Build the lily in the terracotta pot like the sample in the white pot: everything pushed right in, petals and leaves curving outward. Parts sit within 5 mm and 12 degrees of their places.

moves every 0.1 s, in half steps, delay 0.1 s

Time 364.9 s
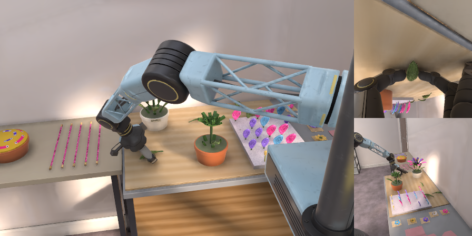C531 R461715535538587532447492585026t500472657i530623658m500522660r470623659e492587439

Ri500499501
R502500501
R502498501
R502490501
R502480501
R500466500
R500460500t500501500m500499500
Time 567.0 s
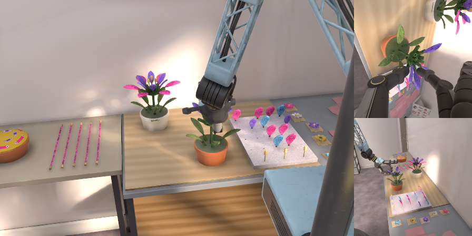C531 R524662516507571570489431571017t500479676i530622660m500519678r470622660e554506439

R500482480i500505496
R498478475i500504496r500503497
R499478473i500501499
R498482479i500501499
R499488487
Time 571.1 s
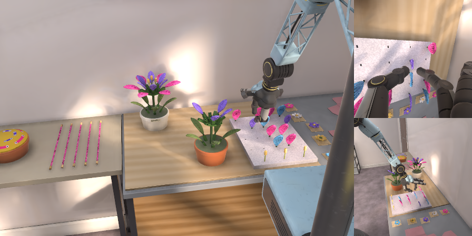C531 R574691569487591539487459590017t500479676i530623659m500519678r470624657e599531482

R500500500
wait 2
R499508502
R498518505
R497530512
R496534514
R497536512
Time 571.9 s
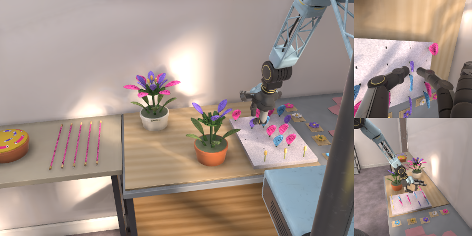C531 R573696571487591539487459590017t500479676i530623659m500519678r470624657e598534484

R497532512
R498524510
R499516508
hold
R500502500
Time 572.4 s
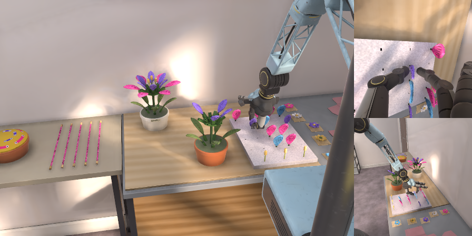C531 R572702573487591539487459590017t500479676i530623659m500519678r470624657e597540489

hold
R500500500
Rt500502500i500502498m500498500
Rt500505500m500494500
hold
Rt500505500m500494500
Rt500505500m500494500
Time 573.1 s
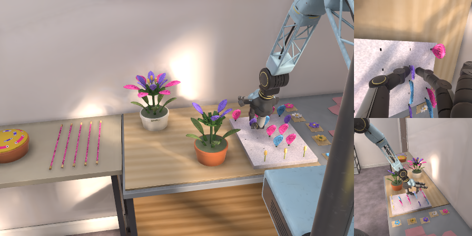C531 R572702573487591540487459590010t500482676i530622660m500515678r470624657e597541489

Rt500505500m500494500
Rt500501500m500499500
Ri500502498m500498498r500499501
Rt500500499i500501499m500498498r500497502
Rr500497503
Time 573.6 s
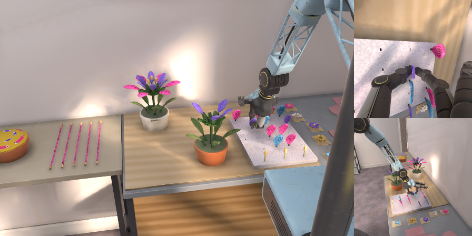C531 R572702573487591540487459590004t500485676i530622660m500512679r470624657e597541489

Rr500497502
Rr500498502
Ri500502498
R500498500m500499500
R500490500i500502498
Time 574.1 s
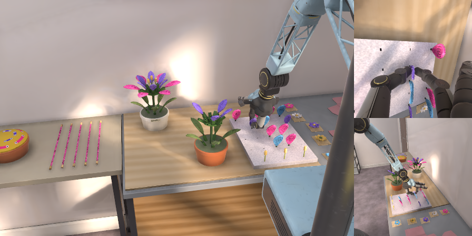C531 R572702573487591539487459590004t500485676i530620661m500511678r470621660e597541489

R500480500
R500466500
R501452498m500498499
R500438500
R500434500
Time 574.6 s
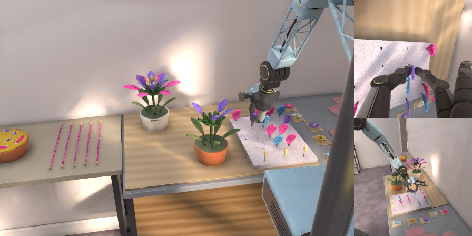C531 R572694573487591540488459590004t500485676i530618662m500512678r470620661e598536486

R500444500
R500462500
R500482500
hold
Rm500499500
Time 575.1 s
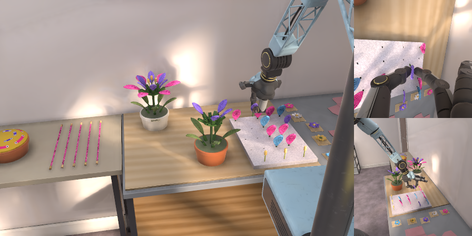C531 R572684573487591540488459590003t500484676i530618662m500511678r470620661e600528480

hold
R500496500
R496476498495502498500
R493454495488506497500
R483432490477514492500
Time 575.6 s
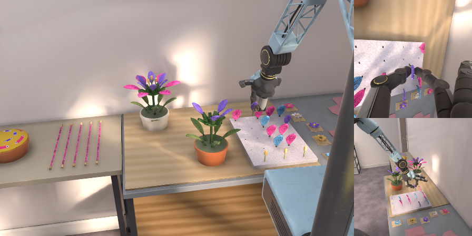C531 R572681573488592537488461591004t500485676i530618662m500512678r470620661e599527479

R474420484466518487500
R459410475462524483500e434476471
R450406465461528479500
R439406455465530476500
R428412446470532474500
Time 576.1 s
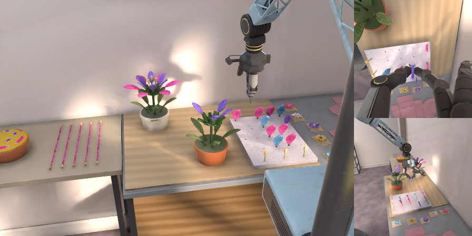C531 R563659566505599510505490599004t500484676i530618663m500511678r470620661e586520472

R418424438479534473500
R414434431486534472500
R411446425495532472500
R408460422505532474500
R408474422515530476500
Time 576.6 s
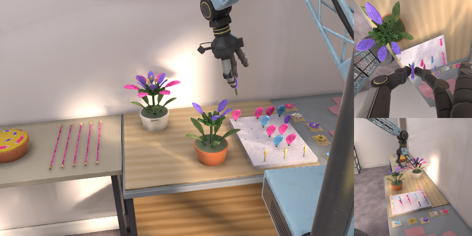C531 R542641548527596493533497594004t500484676i530618663m500511678r470620661e564518462

R413486424523526477500e429488438
R418498429529524480500e443486440
R426508434537522486500e457484444
R432514437542518488500e465486450
R440518443543516491500e464490449
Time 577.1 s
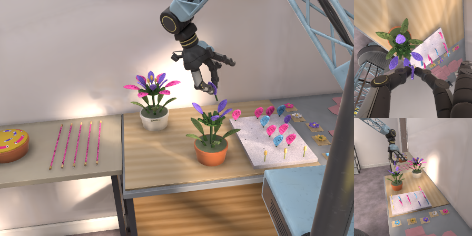C531 R521640530542590510551467579004t500484676i530618663m500511678r470620661e548514446

R450524454544512495500e451496443
R460530462545510498500e441502436
R467534466545510498500e434512438
R476544474544508500500e429522442
R489550486538504499500e434528456
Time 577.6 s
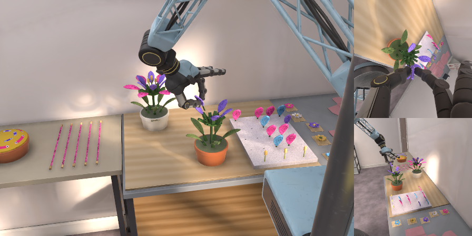C531 R510647520548579539557439554004t500484676i530618663m500511678r470620661e535514431

R500542496e457526479
R507530503506500501500e479518497
Re494506504
hold
hold
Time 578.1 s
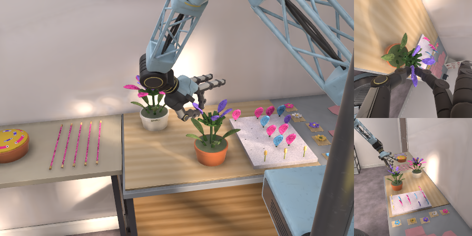C531 R510655519549573548558432545004t500484676i530618663m500511678r470620661e525519426

hold
hold
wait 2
R502496495
R506490485
R516488470
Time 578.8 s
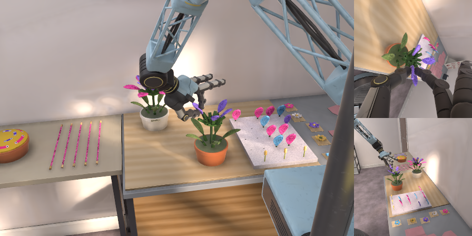C531 R510654518548573548558432545004t500484676i530618663m500511678r470620661e525518426

R528490456
R537492446
R539492447
R531494459
R521498477
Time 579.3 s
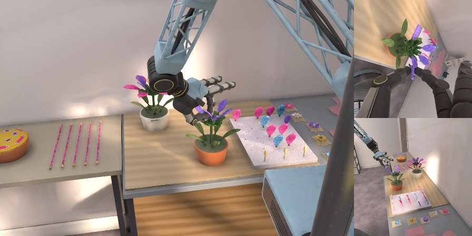C531 R518652507548573548558432545004t500484676i530618663m500511678r470620661e530512419

R509500489
hold
hold
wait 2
R500500500
hold
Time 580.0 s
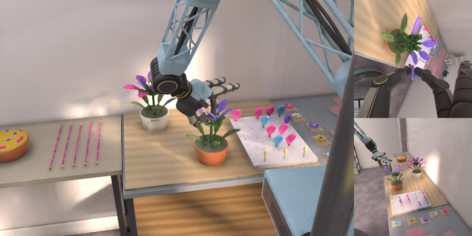C531 R520652504548573548558432545004t500484676i530618663m500511678r470620661e531510417

hold
R486490492501496498500
R468482484502492495500
R441482474506484485500
R423488477512480477500e449532467
R416496498520480474500e429552468
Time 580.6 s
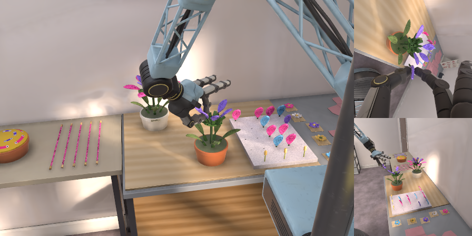C531 R511649501549568554549427548004t500484676i530618663m500511678r470620661e529511413

R428502525525486478500e422564479
R472510558513502495500e457546518
R520514579496518514500
R548518580488524521500
R548518560487520518500
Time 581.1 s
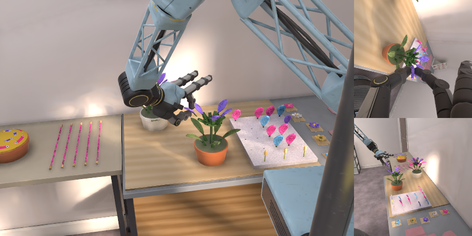C531 R503651512554561558546421541004t500484676i530618663m500511678r470620661e517521415

R529518533489512515500
R518514519493508510500
R513508510495504507500
R504504502
hold
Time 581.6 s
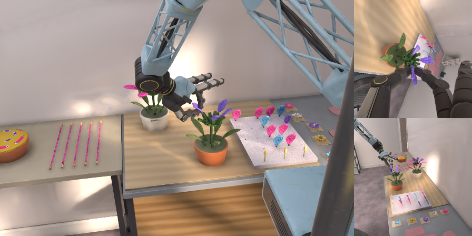C531 R509655519552570548557429542004t500484676i530618663m500511678r470620661e522521426

hold
hold
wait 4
R502504501
R505508502
R505508502
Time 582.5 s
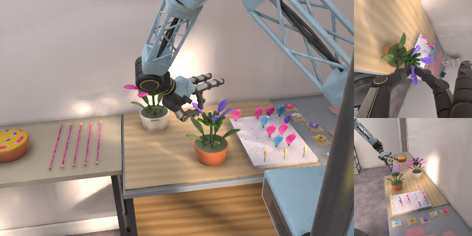C531 R509655519552570548557429542004t500484676i530618663m500511678r470620661e523521426

R505508504
R504506502t500501500
R504508502
R505508502
R505508504
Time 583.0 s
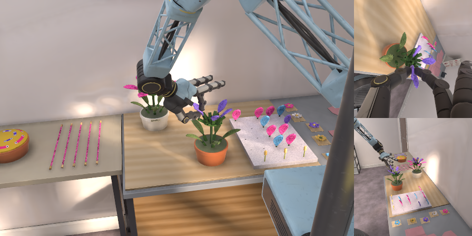C531 R510657520552570548557429542004t500484676i530618663m500511678r470620661e522522427

R503506503
hold
hold
hold
hold
hold
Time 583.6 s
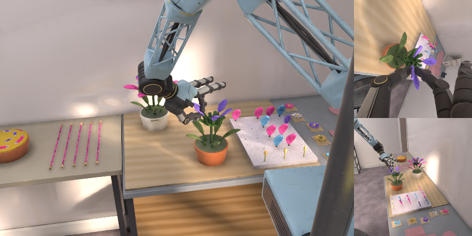C531 R511659520552570548557429542004t500485676i530618663m500511678r470620661e521523427

hold
R504506502
R507514505
R508518506
R507514505
R505508502
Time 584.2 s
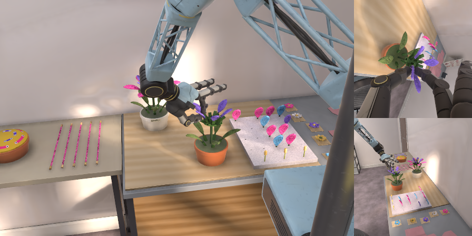C531 R512661521552570548557429542004t500485676i530618663m500511678r470620661e520524428

Rt500502499
hold
hold
Rt500501500i500502498
Rt500499500i500501500m500499500
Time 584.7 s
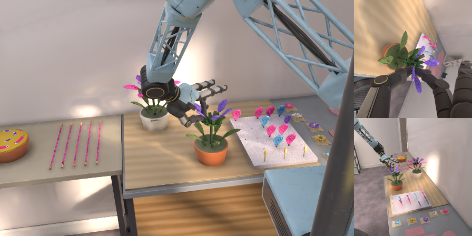C531 R512662521552570548557429542003t500485676i530618663m500512678r470620661e520525428

Rm500501500
Rt500498500i500501499
Rm500502500
Rt500498500i500498502m500502500
Rt500495500i500502498m500506500r500502499
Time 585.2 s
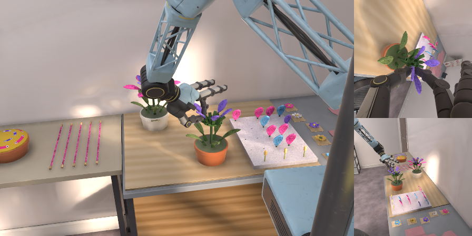C531 R512662521552570548557429542006t500483676i530618662m500513678r470620661e520525428

Ri500504496m500506500r500503497
Ri500505495r500503497
Ri500505496r500503497
hold
Ri500505496
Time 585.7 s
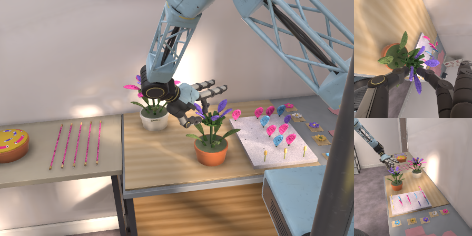C531 R512662521552570548557429542016t500479676i530619662m500519678r470620661e520525428

R498498499i500505496
R495494496r500505496
R491488491
R487482485r500503497
R483478484
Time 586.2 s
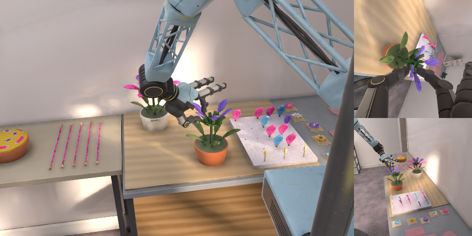C531 R511660520552570549557429542017t500479676i530624657m500519678r470625657e520524428

R482478481
R485480485
R490486489
hold
hold
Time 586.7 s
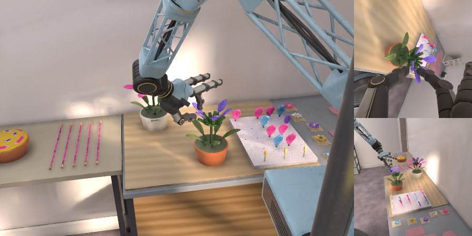C531 R507656516552570549557429542017t500479676i530625657m500519678r470625656e521521424

R500500500
hold
hold
R503486488504506506500
R512474479506514516500
R538464473511524529500
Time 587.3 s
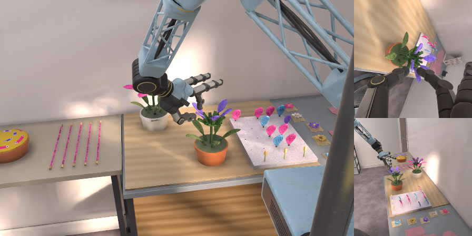C531 R507654515551571548560430539017t500479676i530624657m500519678r470625656e522520424

R571464477514534541500e576428477
R598468487515540546500e591424481
R612472495513542545500
R617480508509542543500
R619484518507542543500
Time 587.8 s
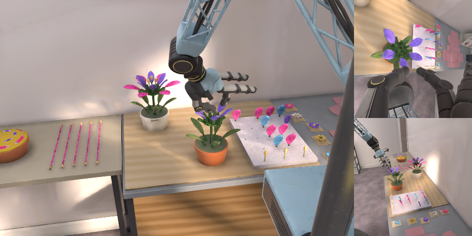C531 R529647511537582543589455507017t500479676i530625657m500519678r470625656e540504418

R621490528506542540500e571466503
R621496532505542537500e548478501
R615502538504540535500e534490513
R609504544502540534500e535496529
R600508546500536529500e539500541
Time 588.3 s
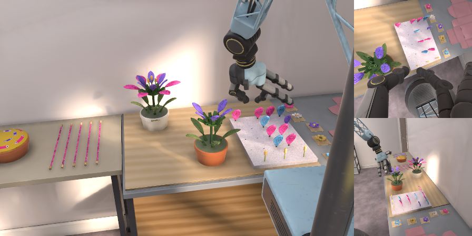C531 R559646519521591536595489471017t500479676i530625657m500519678r470625656e557496419

R584512542500530524500e540502548
R574514540499528522500e542504549
R569516542499528522500e540508553
R568518543499528522500e539512555
R566522544497526521500e539516559
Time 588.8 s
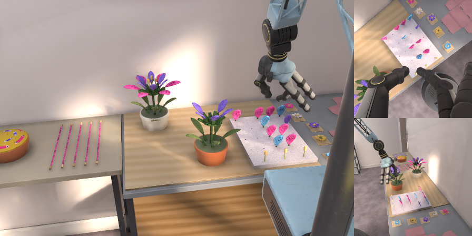C531 R580649531510594532583509445017t500479676i530625657m500519678r470625656e567497431

R569528550497530523500e538524567
R574536559495534526500e532536580
R577544567495536526500e524550589
R573550572493536525500e525560596
R568558574492536527500e537568599
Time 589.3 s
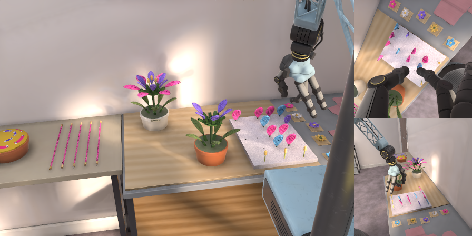C531 R598659545498597526560522423017t500479676i530625657m500519678r470625656e575505451

R564566579490538526500e549576603
R556576582490540526500e550586603
R545584581489538524500
R531586573490534522500
R519580561493524516500e546582569
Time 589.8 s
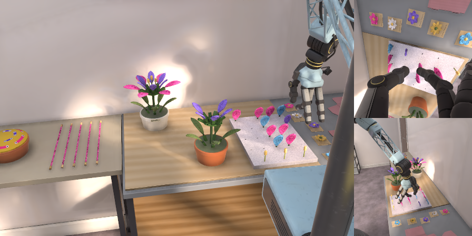C531 R612677566484597519525523406017t500479676i530625657m500519678r470625656e585527477

R508568547498514510500
R500550530
R495532515
R495514507
hold
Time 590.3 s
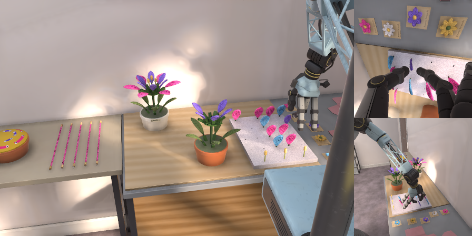C531 R614691575480596518516521404017t500479676i530625657m500519678r470625656e591543490

hold
hold
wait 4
R497508503
R493516506
R490526509
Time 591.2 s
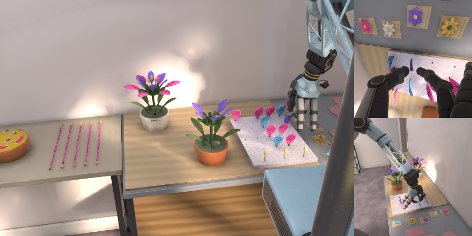C531 R613693576480596518516522404017t500479676i530625657m500519678r470625656e591543490

R491530511
R491534511
R492534512
R493524510
R495516507
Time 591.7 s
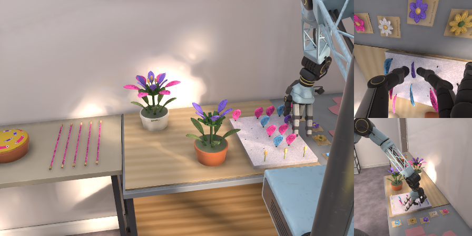C531 R611701579480596518516522404017t500479676i530625657m500519678r470625656e591550494

hold
R500502500
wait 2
Rt500503500m500496500
Rt500505500m500494500
hold
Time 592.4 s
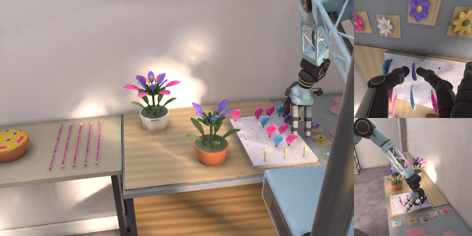C531 R610702579480596519516522404015t500480676i530625657m500518679r470625656e591552495

Rt500505500m500494499
Rt500505500m500494499
Rt500505500m500494500
Rt500501500m500499500r500499501
Ri500498501m500499499r500498502
Ri500497502r500497503
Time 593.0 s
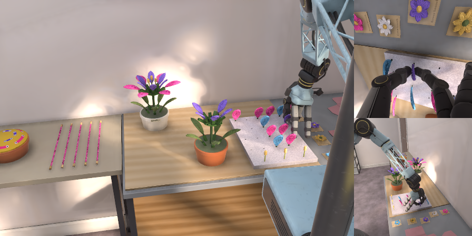C531 R610702579480596519516522404003t500485676i530625657m500511679r470625656e591552494

Ri500497502r500497503
Ri500498502
Rr500499500
hold
R500496500
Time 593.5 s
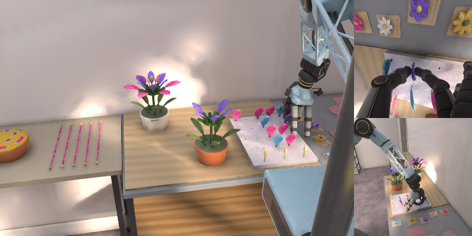C531 R610702579480596519516522404004t500485676i530621660m500512678r470622660e591552495

R500486500
R500472500
R500458500
R500446500
R500436500
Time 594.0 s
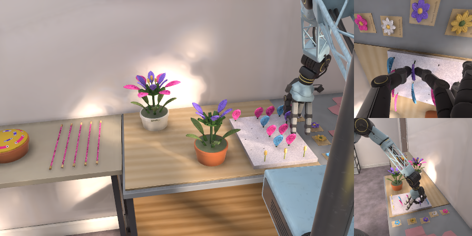C531 R610698579480596519516522404004t500485676i530620660m500512678r470617664e590548493

R499436502
R500450500
R500472500
R500490500
hold
